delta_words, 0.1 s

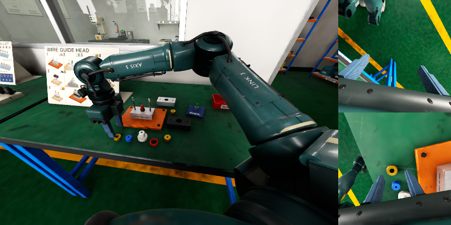R -195 297 295, 0 100 0, 15 0 99, 46. L -452 104 -61, 0 100 0, -88 0 -47, 110. Base. Head -28 37. Camera 344, 0 60 80, 100 0 0

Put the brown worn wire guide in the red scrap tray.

R right 15 up 48 away 24 tipaway 0 close 16 L right 0 B500500500
